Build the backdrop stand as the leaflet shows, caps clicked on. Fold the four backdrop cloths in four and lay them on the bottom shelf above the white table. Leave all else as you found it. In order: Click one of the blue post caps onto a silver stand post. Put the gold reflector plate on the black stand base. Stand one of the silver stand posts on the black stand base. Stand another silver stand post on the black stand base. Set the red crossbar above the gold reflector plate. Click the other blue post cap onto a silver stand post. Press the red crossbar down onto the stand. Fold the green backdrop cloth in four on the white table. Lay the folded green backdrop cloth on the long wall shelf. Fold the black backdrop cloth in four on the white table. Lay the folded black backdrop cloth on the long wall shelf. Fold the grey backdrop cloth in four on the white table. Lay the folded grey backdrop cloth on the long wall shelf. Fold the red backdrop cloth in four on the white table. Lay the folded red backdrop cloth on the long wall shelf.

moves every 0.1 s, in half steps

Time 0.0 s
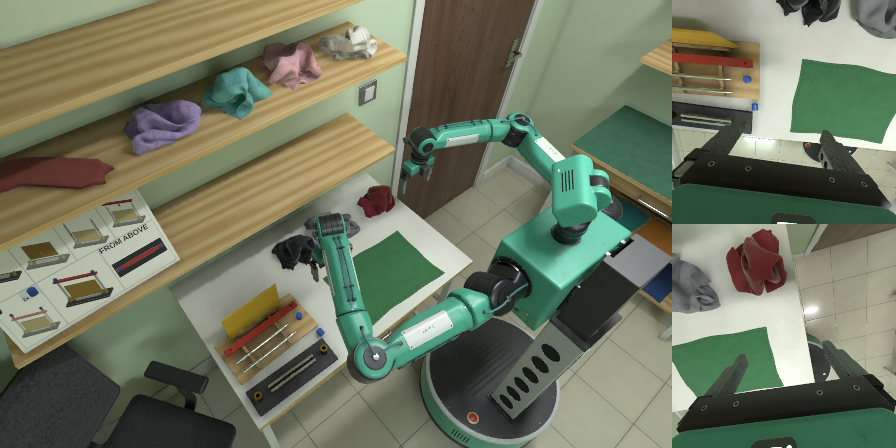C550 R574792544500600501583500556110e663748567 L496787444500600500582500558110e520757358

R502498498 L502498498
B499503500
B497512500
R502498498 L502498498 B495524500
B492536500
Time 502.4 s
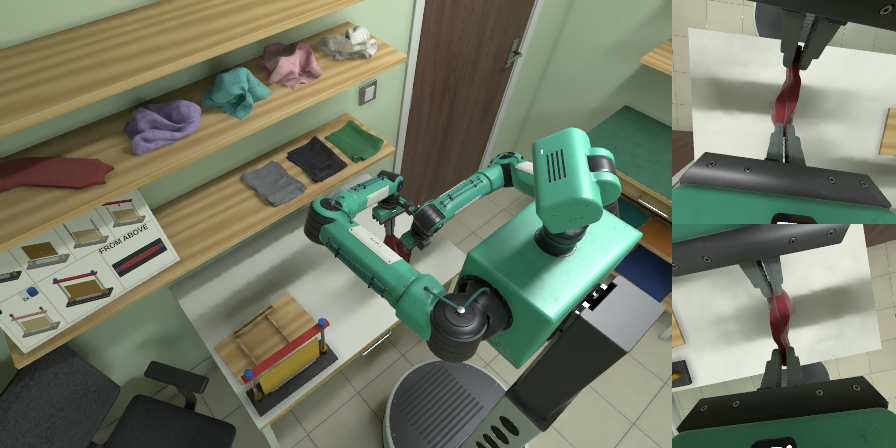C550 R559795472485597521583501556008e642747514 L547797488511598484418500443004e494705426

hold
hold
hold
hold
hold
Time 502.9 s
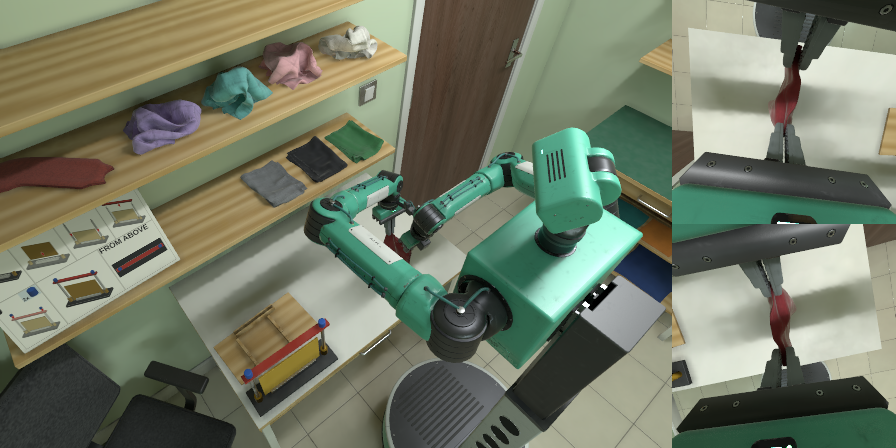C550 R559795472485597521583501556008e642747514 L547797488511598484418500443004e494705426

hold
hold
hold
hold
hold
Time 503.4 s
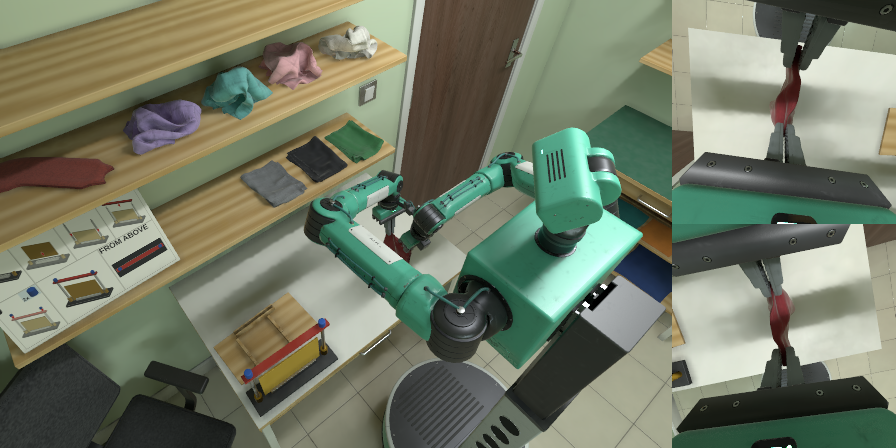C550 R559795472485597521583501556008e642747514 L547797488511598484418500443004e494705426

hold
hold
hold
R497488495502492498500 L496490491502494498500
R493478495505484497500 L486478485504486499500
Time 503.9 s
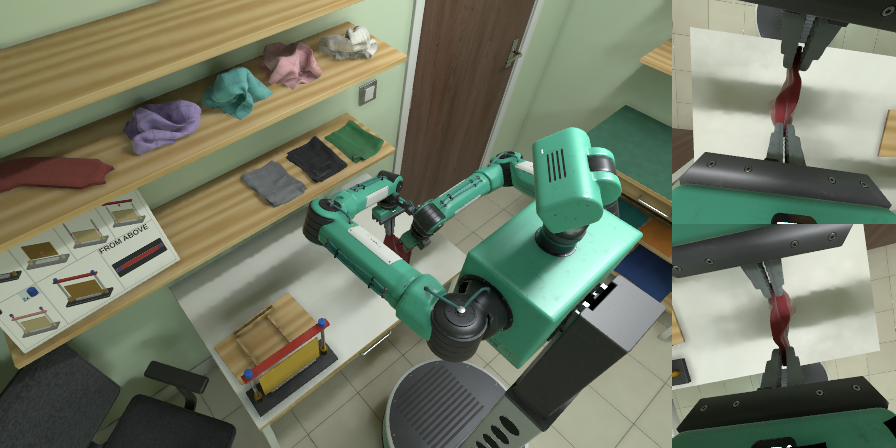C550 R559794472485597521580499559008e641746515 L547796488512598486419501441004e493705426

R487466496507476495500e476468510 L477466480507476497500
R483458495509470496500e472460511 L472458475509470494500
R483452495509466496500e470458511 L470454472510466492500
R483454495509466494500 L470454472509466494500
R482452497509466494500 L470454474509466494500
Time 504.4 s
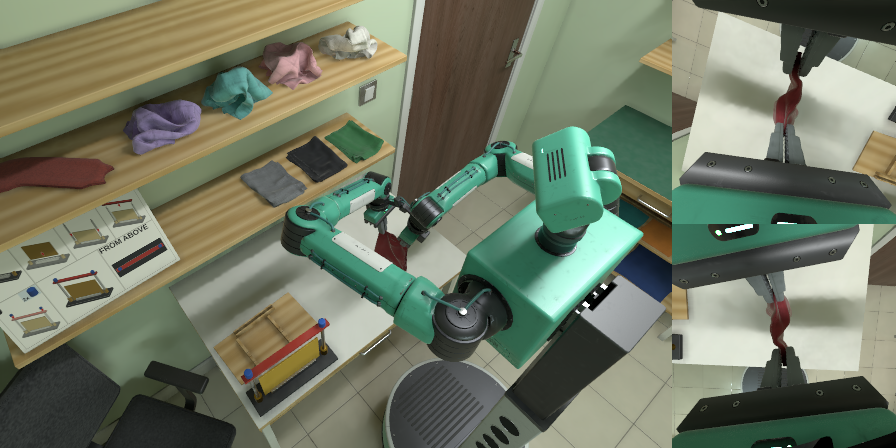C550 R554783471484596524561491579008e634737517 L539785482519598498439510421004e481697413

R482452497511466494500 L470454474509466494500
R485454495509466496500 L470454474509466494500
R483454495509466496500 L470452472509466494500
R483454495509466496500 L470452474509466494500e466474439
R481452494511466494500 L470454474509466494500e470472440
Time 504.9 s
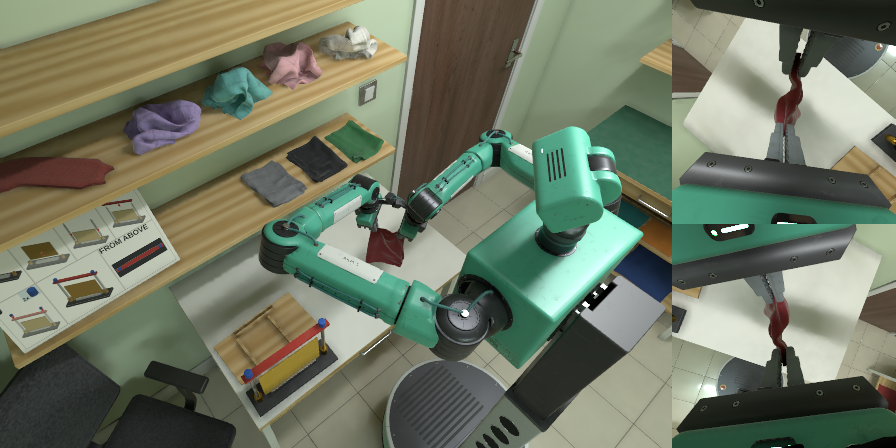C550 R550773470480594526536482591009e627727519 L532774476522597511464519409004e471691397

R478452496511466496500 L468452476511466494500
R474452497513468498500 L466452475513468496500
R468452498516470501500 L464452477516470501500
R460450499520472504500 L462450477518472503500
R453448500521472506500e464450496 L460450476520472504500
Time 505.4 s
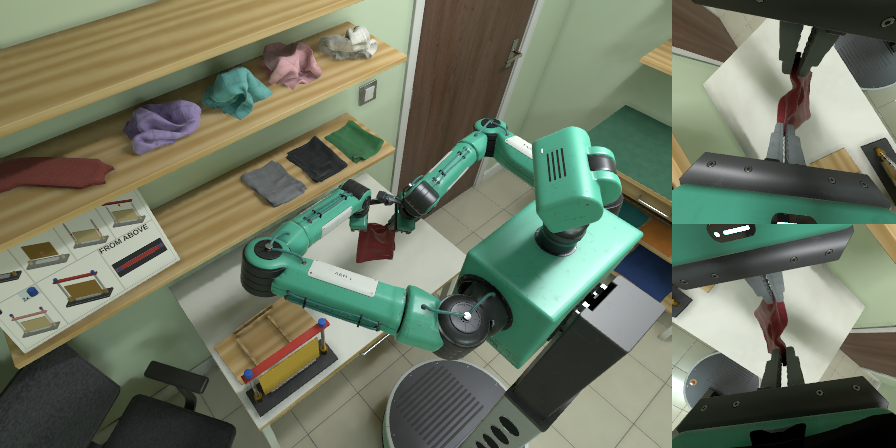C550 R541759470472590533507467594009e619716519 L521761469517593532494533406004e464684379

R453450500521472506500e467448494 L457448478522472504500
R452450497521470506500 L457450478521472506500
R452448497521470506500 L459448478519472506500
R454448498521472506500 L459448478519472506500
R453448500519472506500 L459448478521472506500
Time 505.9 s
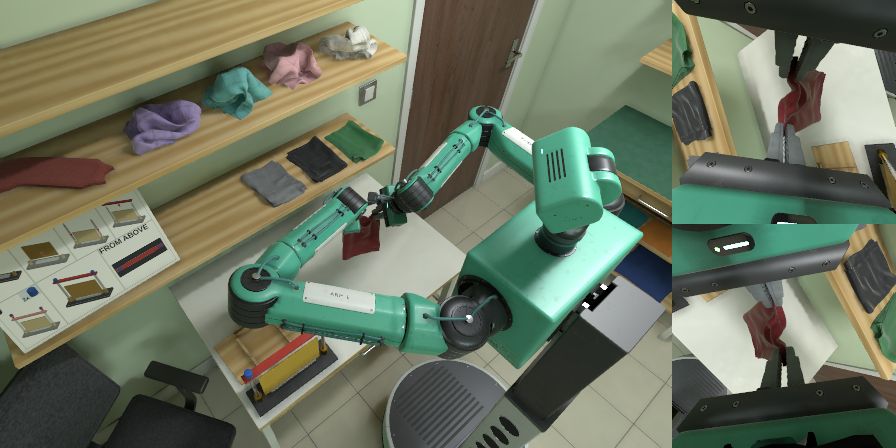C550 R527746469458581541485449585009e611703517 L509748464501586551515551415004e461680360

R452448497519470506500 L460448476521472506500e497492438
R454448498521470506500 L460448476521472506500
R454448496521472508500 L458448476520470504500
R454448498521472508500 L458448476520470504500
R454448498521472506500 L458448476521472506500
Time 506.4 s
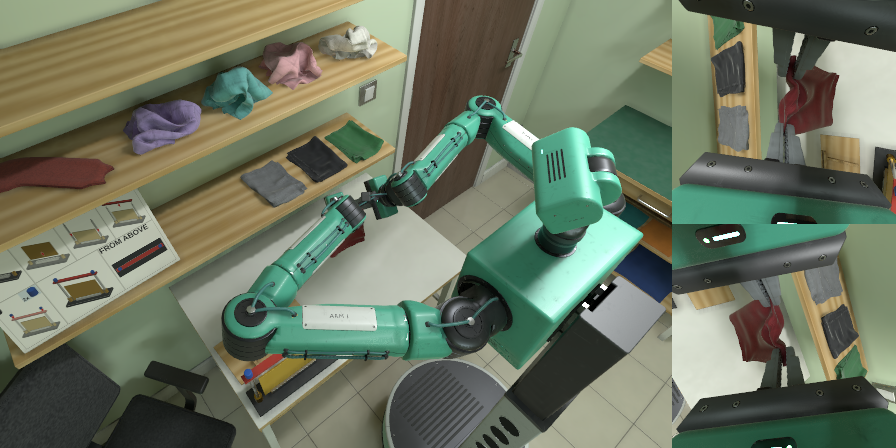C550 R515734469445572542469435570008e607693515 L498736458484576563532565431004e461680344

R456450496519472506500 L459448478521474506500
R464458497515476505500e497470495 L469456482515478505500
R474468497511482504500e497478495 L478468486511482504500
R488482500e498488498 L491482492
R500494500502498502500 L498494498
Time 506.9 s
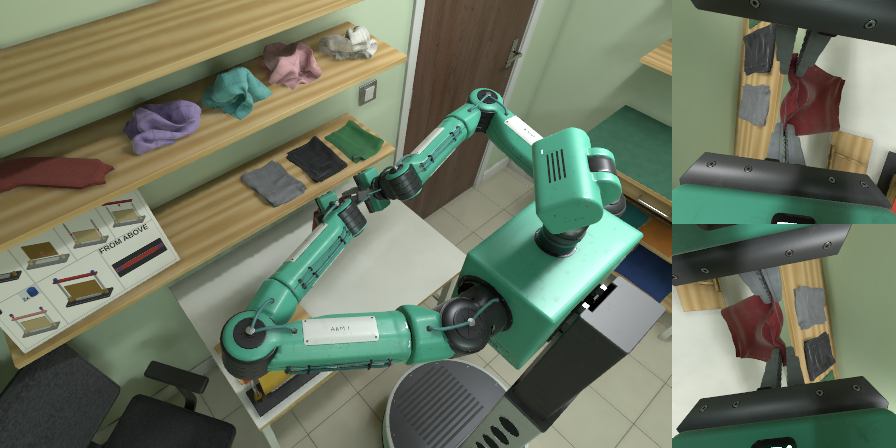C550 R506724468436565540460426554008e605686513 L490726453470566569540574446004e462681336

R504498501
hold
hold
hold
R506498499 L506498499
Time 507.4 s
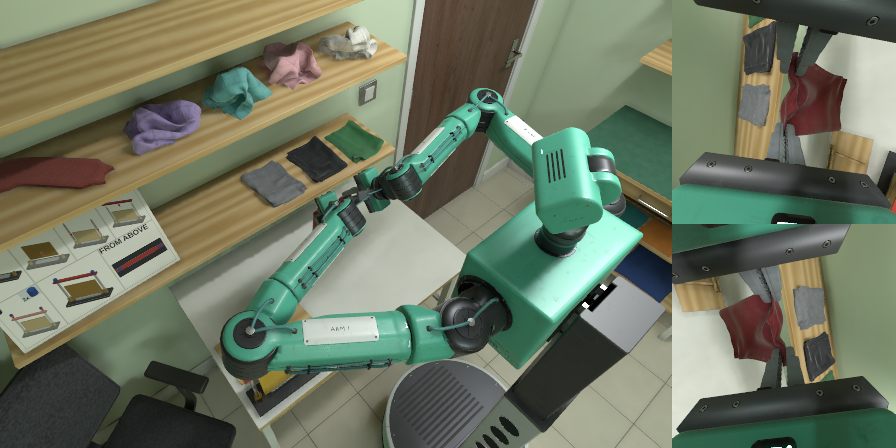C550 R506724468435565540460426554008e605686513 L490726453470566569540574446004e462681336

R508498501
L506498501
hold
hold
hold
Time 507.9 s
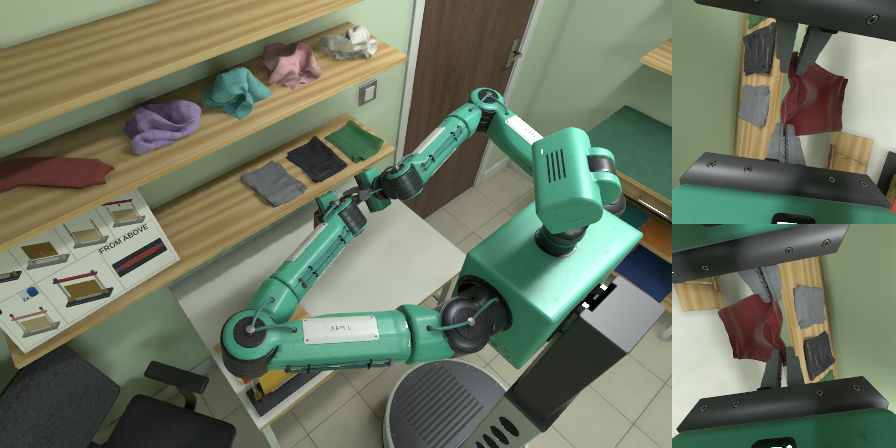C550 R507724468435565540460426554008e606686513 L490726454470566569540574446004e462681336

hold
hold
hold
hold
hold
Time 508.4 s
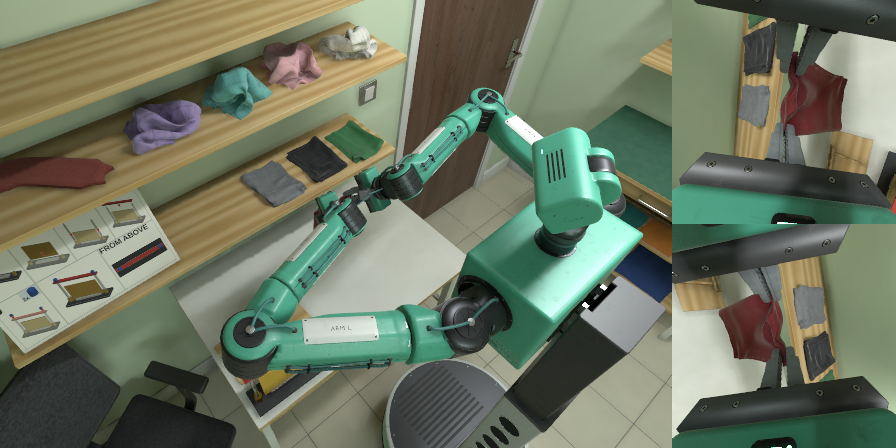C550 R507724468435565540460426554008e606686513 L490726454470566569540574446004e462681336

hold
hold
hold
hold
hold
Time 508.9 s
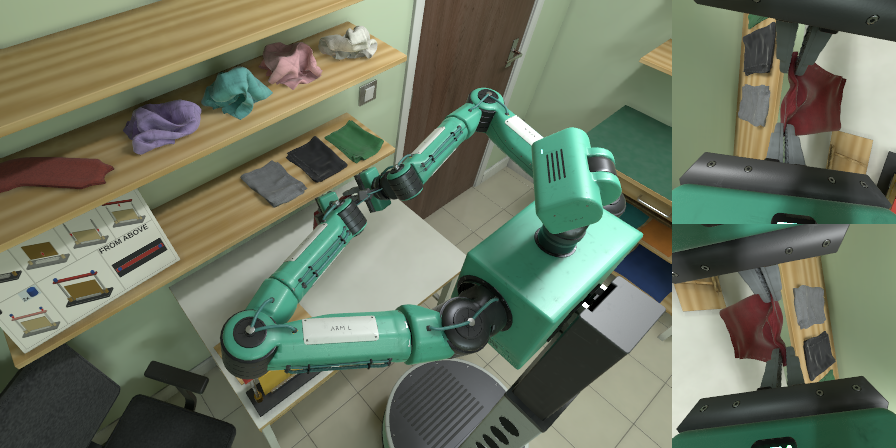C550 R507724468435565540460426554008e606686513 L490726454470566569540574446004e462681336

B500501500
B500508500
B500520500
B500534500
B500546500
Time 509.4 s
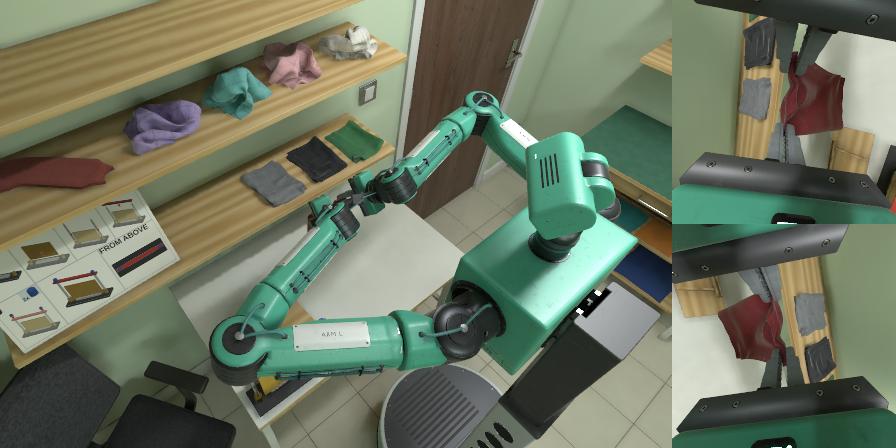C550 R502724465435564540460426554008e600686509 L486726450469566568540574446004e456681331

B500555501
B500559501
B500560501
B500557500
B500551500
